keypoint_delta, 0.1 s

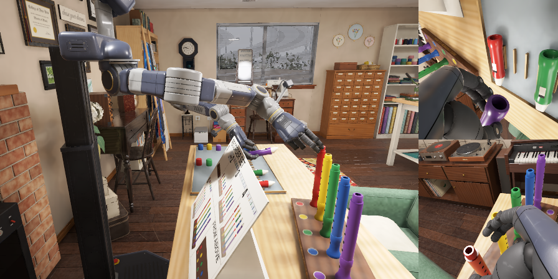R 329 248 774, 72 68 14, 12 7 -99, 55, tips 15 12 124, 24 82 125, 6 82 125, -10 41 63, -22 40 56. L 193 370 1028, 85 51 12, 15 -45 88, 21, tips 16 -29 124, 24 -65 125, 6 -65 125, -10 -43 56, -22 -42 51. Base. Camera 496, 0 29 96, 100 1 0

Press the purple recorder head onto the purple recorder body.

R489488504475507523473528517t500500500i500500500m500500500r500500502l500500501 L501511461514474483518468514t502480493i499508497m499512495r500500500l500500500 B500500500
